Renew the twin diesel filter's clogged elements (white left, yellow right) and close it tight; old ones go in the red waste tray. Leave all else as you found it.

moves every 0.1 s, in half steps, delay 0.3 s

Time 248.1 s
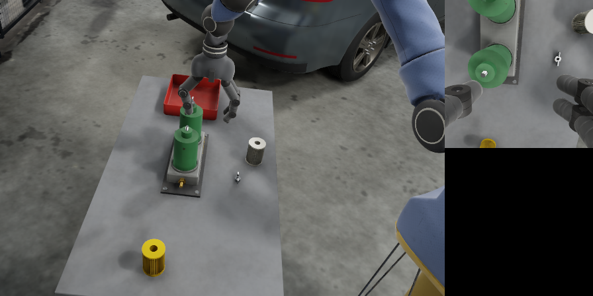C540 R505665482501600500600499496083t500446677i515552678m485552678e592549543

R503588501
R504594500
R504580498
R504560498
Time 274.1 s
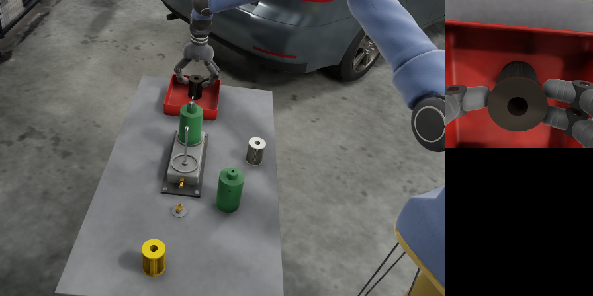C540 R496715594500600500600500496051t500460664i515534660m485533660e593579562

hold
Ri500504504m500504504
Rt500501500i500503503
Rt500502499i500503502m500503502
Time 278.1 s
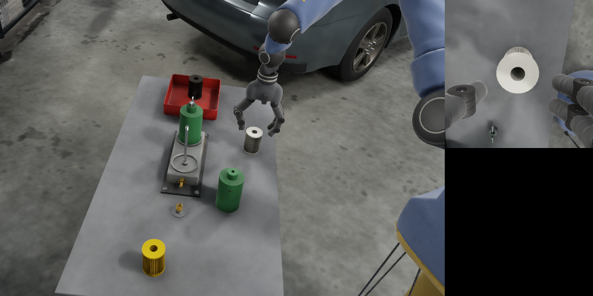C540 R550703518501600499600499496072t500452676i515547678m485547678e630556561

hold
hold
hold
R504522498
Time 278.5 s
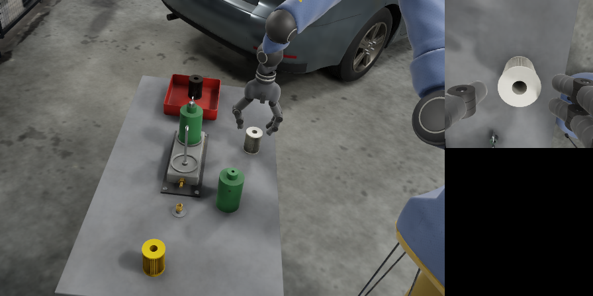C540 R549704521500600500600500496072t500452676i515547678m485547678e630557562

R505544497
R504552498
R501546497
R501524497
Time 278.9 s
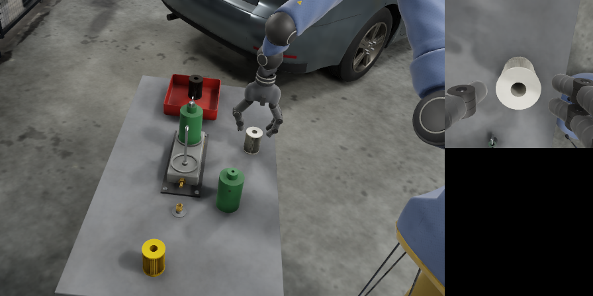C540 R549708521501600500600499496072t500452676i515547678m485547678e629558562

hold
hold
R504496498
hold
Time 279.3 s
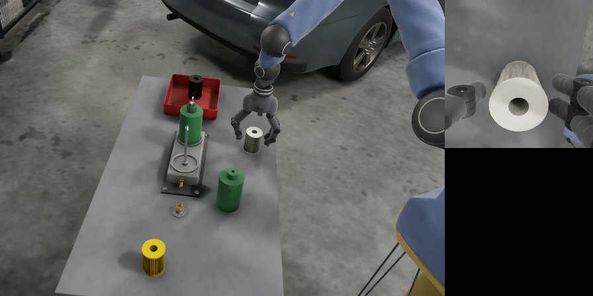C540 R549716521501600500600499496072t500452676i515547678m485547678e624563565

Rt500505493i500495493m500495493
hold
Rt500505493i500495493m500496493
Rt500504493i500496493m500497493
Rt500504493i500496492m500496492
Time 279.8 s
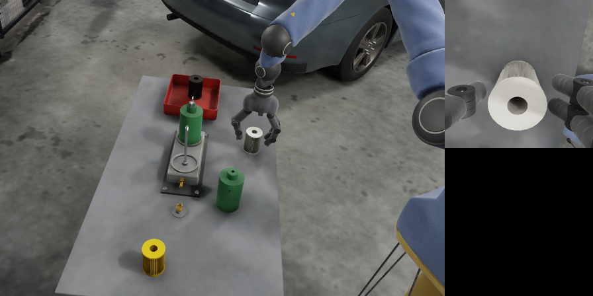C540 R549716521500600500600500496069t500453675i515545677m485545677e624563565

Ri500496493m500496493
Ri500496493m500496493
Rt500501498i500496496m500496496
Rt500502497i500496497m500496497
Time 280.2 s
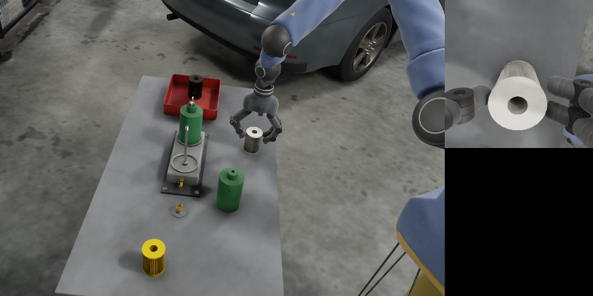C540 R549716520500600500600500496055t500460665i515538667m485538667e624563565

Rt500503497i500496499m500496499
Rt500499502i500499500m500501500
Rt500502503i500498500m500499500
Rt500506501i500496499m500497499
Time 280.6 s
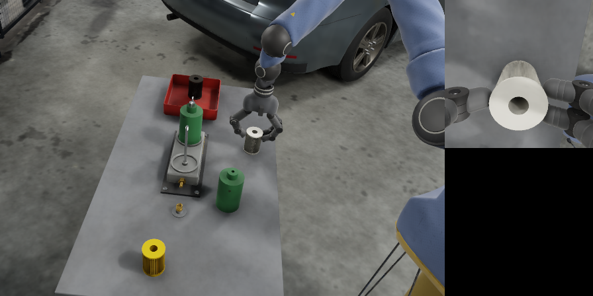C540 R549716520500600500600500496049t500462661i515533660m485534661e624563565

Rt500510498i500494498m500495498
R501482497t500508498m500495498
R498454496t500509495i500493498m500493498
R489428492
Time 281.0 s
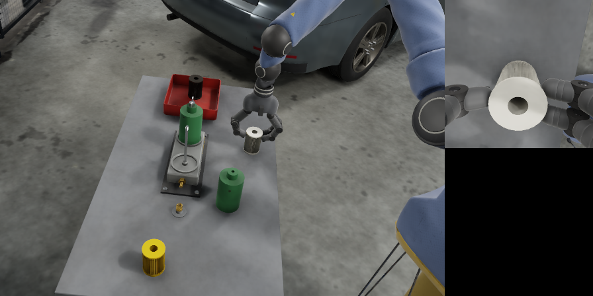C540 R549716520500600500600500496048t500462663i515532660m485533660e624563565

R475412481t500508495
R460410470
R447414463
R439418460
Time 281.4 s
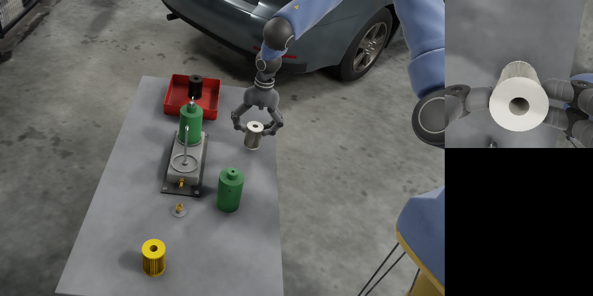C540 R548707520500600500600500496046t500464662i515532660m485533660e628559563

R436422457
R434428453
R432432452e444484475
R428436450e442480470
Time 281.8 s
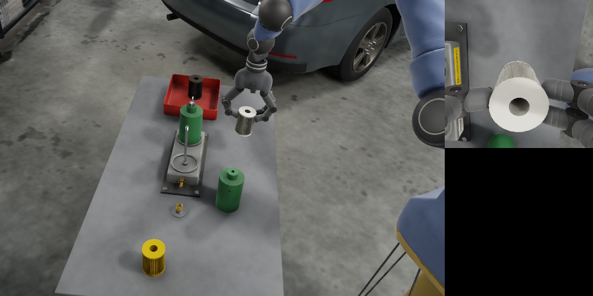C540 R538689513500600500600500496046t500464661i515532660m485532660e624554559

R428438450e437480465
R425442449e438478461
R423446448499500503500e437476454
R422454446
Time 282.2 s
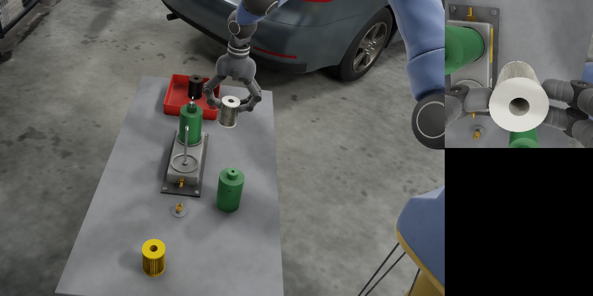C540 R522674502501600500600499496046t500464661i515532660m485532660e612549552

R422462446
R433482452
R454508466
R477516484
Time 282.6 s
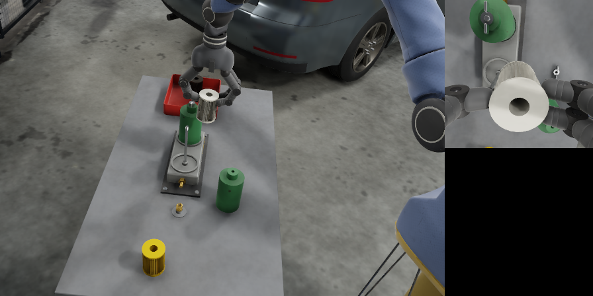C540 R505663491500600500600500496046t500464661i515532660m485532660e598543541

R496508495
R504498498
hold
hold
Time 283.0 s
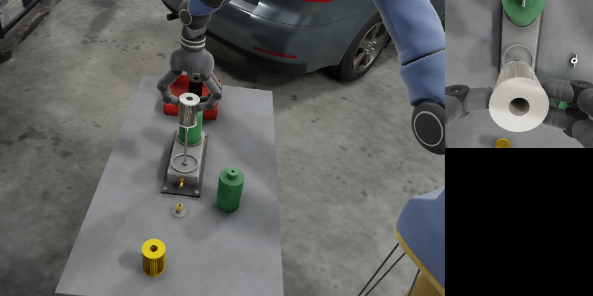C540 R494663483501600500600499496046t500464661i515532660m485532660e587542533

hold
R502524499500500496500
R502554499500500491500
R499574498
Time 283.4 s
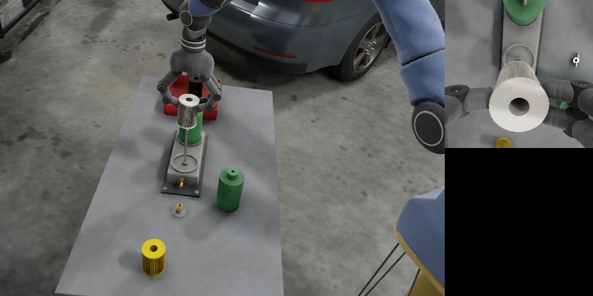C540 R494664483500600500600500496046t500464661i515532660m485532660e587542533

R501582497
R504584500
R506584499
R505582497
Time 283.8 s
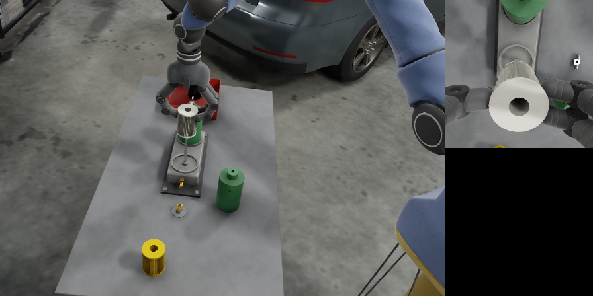C540 R494674483504600500600496496046t500464661i515532660m485532660e581546532

R503576497
R502560499
R502538499
R504518500
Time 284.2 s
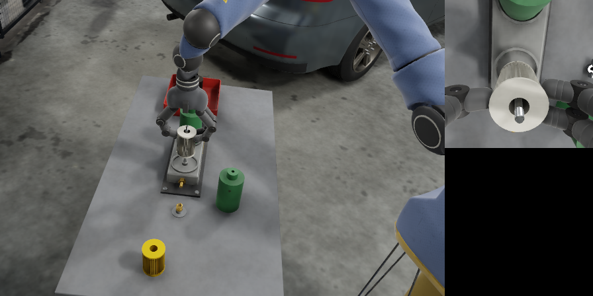C540 R494693483504600500600496496046t500463661i515532660m485532660e573555535

hold
R504496498500500500500
hold
R502498499t500506498i500495499m500496499
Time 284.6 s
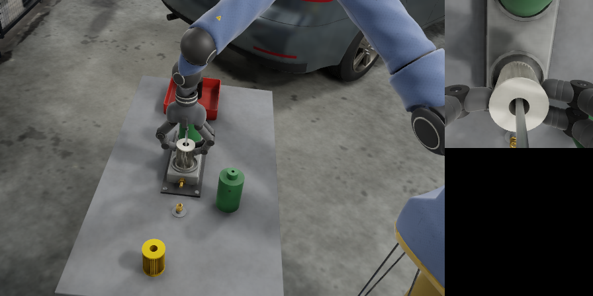C540 R494704483504600500600496496046t500463661i515532660m485532660e570560536

Rt500502500i500498500m500498500
Rt500499501i500501500m500501500
Rt500498503i500502500m500502500
Rt500497505i500503502m500504503
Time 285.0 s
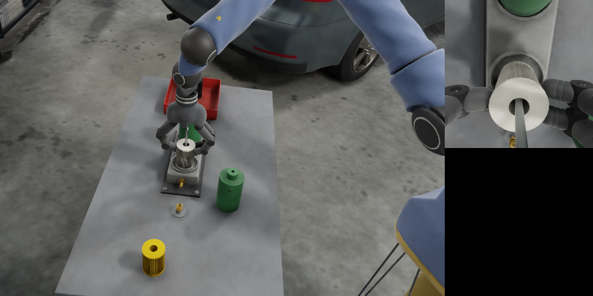C540 R494703483504600500600496496047t500463661i515532660m485533660e569560536

Rt500493508i500504504m500503504
Rt500489513i500509516m500509516
Rt500493510i500507514m500506513
hold
Rt500500502i500504505m500504505
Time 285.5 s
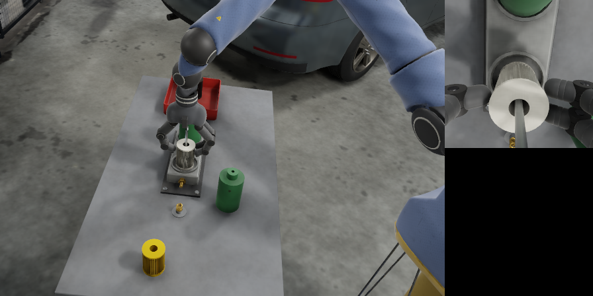C540 R494704483504600500600496496057t500457668i515536663m485537664e569561536

R502496499t500498501
Rt500501500m500503502
hold
Rt500502499
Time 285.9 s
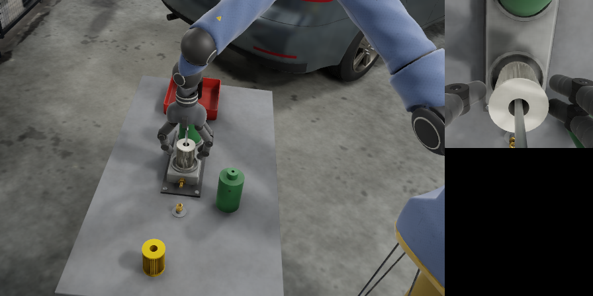C540 R494704483504600500600496496071t500451677i515545677m485545677e569561536

R504492498
R504468498500500504500
R504440498500500509500
R504412498
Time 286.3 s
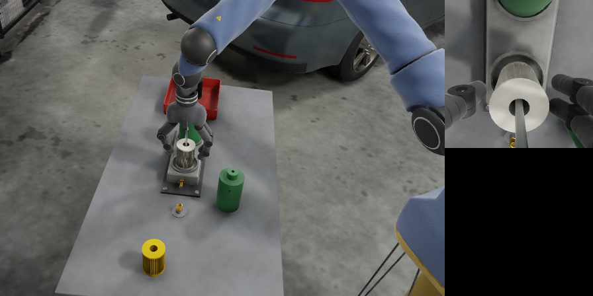C540 R494704483504600500600496496072t500452677i515546678m485547678e569561536

R504396498
R501390497
R501398497
R500418487
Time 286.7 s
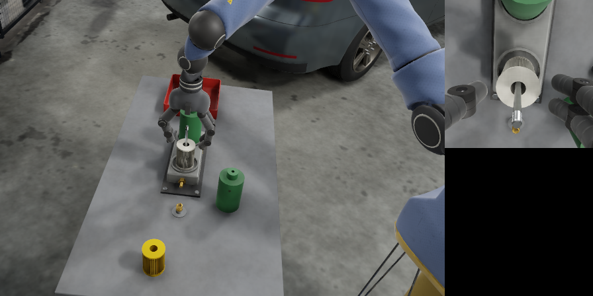C540 R494690483500600500600500496072t500452676i515546678m485547678e576556538

R500448467
R499492441
R499530421500500500500
R499556417
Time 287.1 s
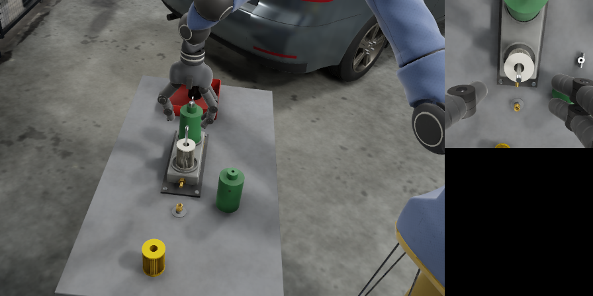C540 R494670481500600500600500496072t500452676i515546678m485547678e584546535

R500566420
R501572427
R502578433
R503584439
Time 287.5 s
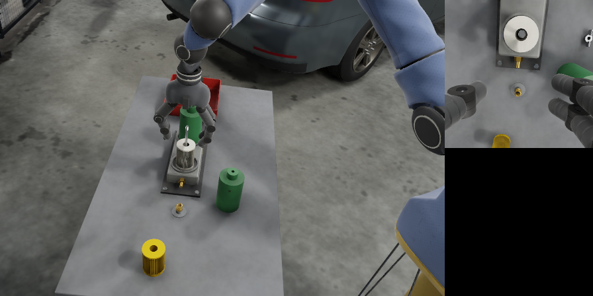C540 R493678465501600501600499496072t500452676i515546678m485547678e575545527

R501590445
R502596457
R502594471
R503580483
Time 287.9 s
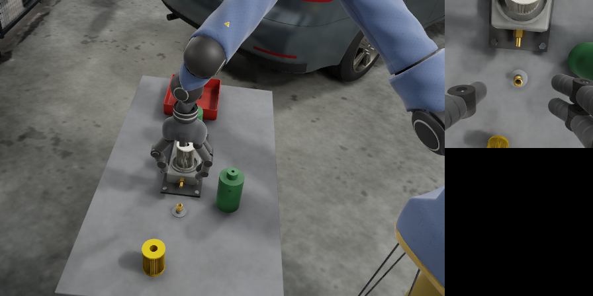C540 R493696451501600501600499496072t500452676i515546678m485547678e561551518

R502560495
R503530501
hold
R504496498
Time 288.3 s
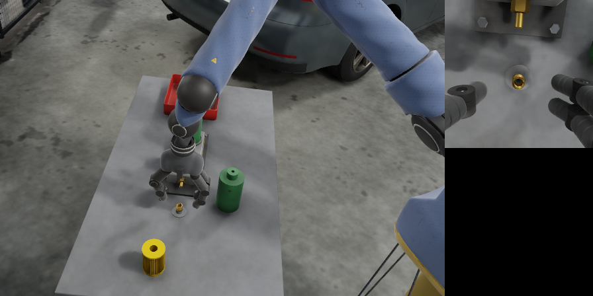C540 R493715445501600501600499496072t500452676i515546678m485547678e549560511

hold
R502500499t500504494i500496493m500496494
R502506499t500509489i500488482m500488482
R503514501t500512483i500489483m500488483
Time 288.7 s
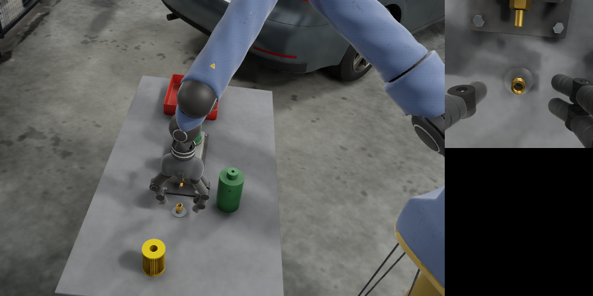C540 R493718445500600500600500496072t500452676i515546678m485547678e547562512

R503518501t500511487i500491488m500491488
R504518498t500504498i500502503m500502503
R503516497t500494505i500499499m500499499
R504518498t500496501i500498499m500498499
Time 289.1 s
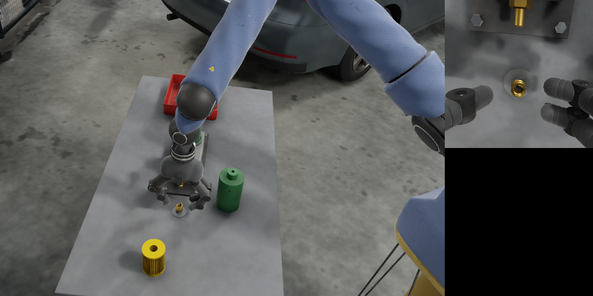C540 R493721445500600500600500496048t500463663i515534662m485534662e546563511

R502518499t500501495i500497496m500497496
R502518499t500505495i500498499m500498499
R502516499t500501499i500498499m500498499
R504516500t500502500i500496499m500496499
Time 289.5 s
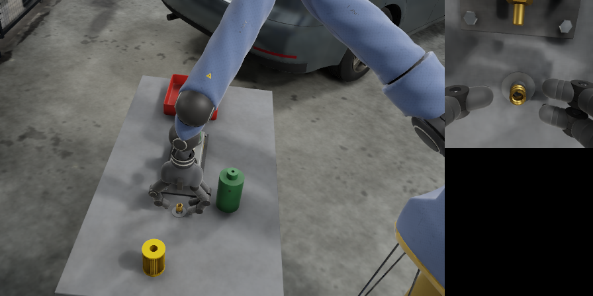C540 R493725445500600500600500496048t500462663i515532661m485532661e544566510

R504512498t500498501i500499500m500499500
R502508499t500502499i500498500m500498500
R502502499i500502500m500502500
Rt500502500
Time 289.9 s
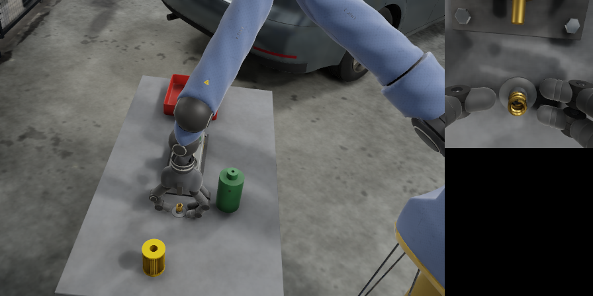C540 R493730445500600500600500496041t500465660i515529660m485529660e542568510

Rt500502500i500503501m500503501
hold
Rt500505500i500497501m500497501
Rt500506500i500496501m500496501
hold
Rt500498500i500495501m500496501
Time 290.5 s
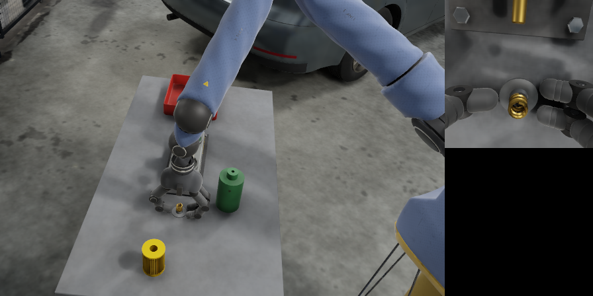C540 R493730445500600500600500496040t500468659i515530659m485530659e541569509

Ri500495500m500496500
Rm500495500
Ri500495500m500495500
Ri500496500
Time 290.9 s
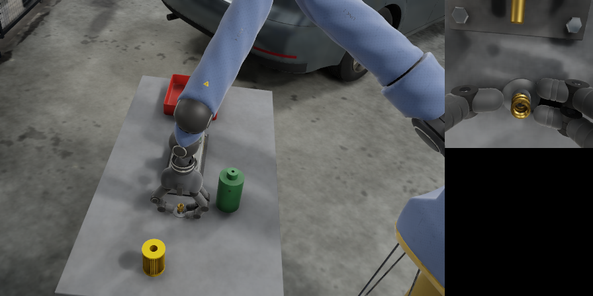C540 R493730445500600500600500496031t500473659i515526660m485526660e541569509

Rt500502500i500501500m500501500
Rt500505499i500500499m500500499
Rt500507498i500499499m500499499
Rt500507498i500497499m500497499
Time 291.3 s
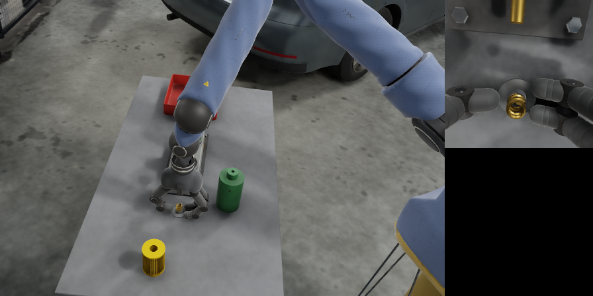C540 R493730445500600500600500496030t500468659i515521660m485522660e541569509

Ri500496499m500496499
Rt500506498
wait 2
R504482498
R504462498
R502428499
R504404503
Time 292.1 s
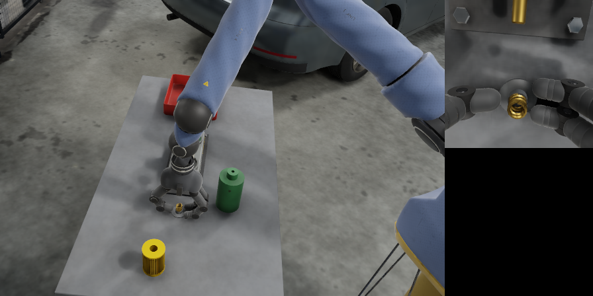C540 R493730445500600500600500496030t500470659i515523660m485523660e541569509

R503392505
R501392513
R501394522
R502394532
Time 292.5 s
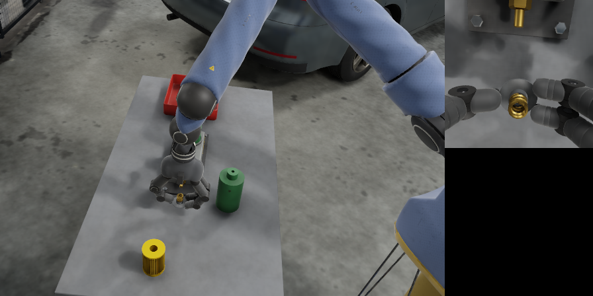C540 R493717445500600500600500496030t500471659i515523660m485523660e548562513

R504400547
R505408557
R504422571
R504436584
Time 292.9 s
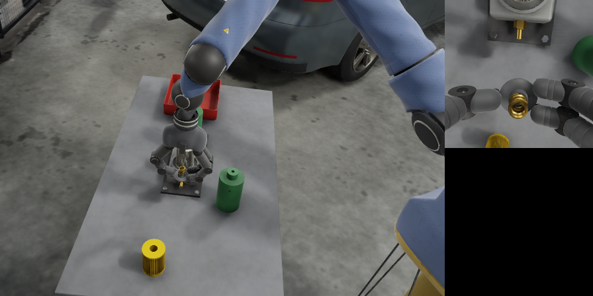C540 R493694450500600499600500496030t500471659i515523660m485524660e561551519

R504458595
R505480597
R505506577
R504522551
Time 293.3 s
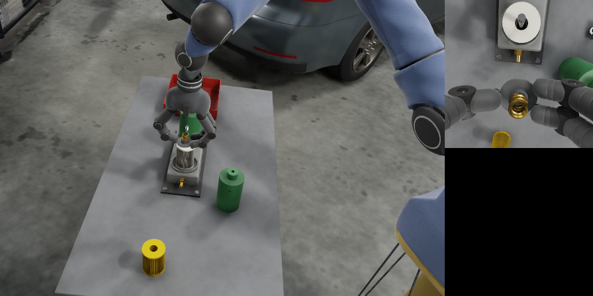C540 R494678466500600499600500496030t500471659i515523660m485524660e575546528

R503518525
hold
hold
hold
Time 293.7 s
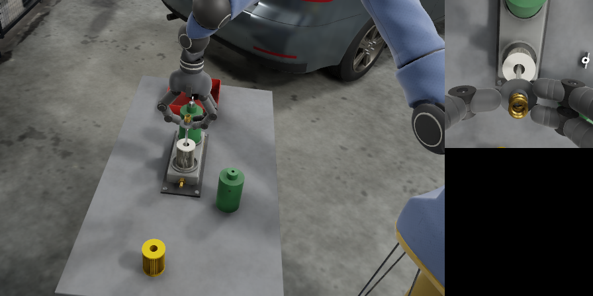C540 R494678482500600499600500496030t500471659i515523660m485524660e582549536

hold
hold
hold
R502498499
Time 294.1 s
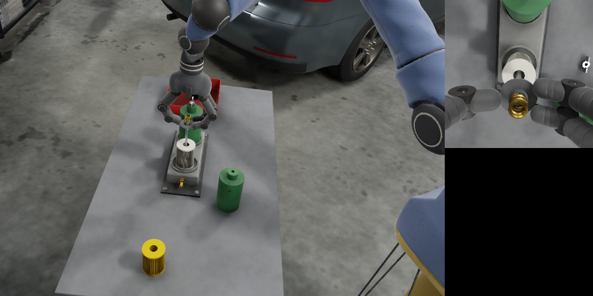C540 R494679483500600500600500496030t500471659i515523660m485524660e582549536

R504500498
R504504498
R502504499
R502504499
R504504498
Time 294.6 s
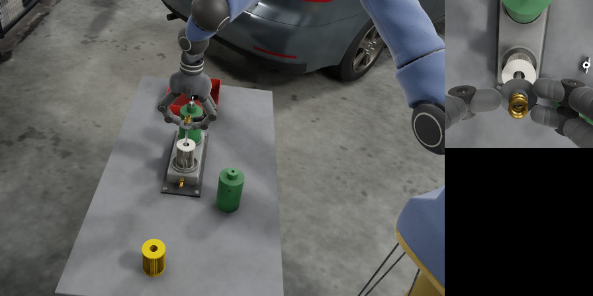C540 R494680483500600500600500496030t500471659i515523660m485524660e581550536

R504504498
R502502499
hold
hold
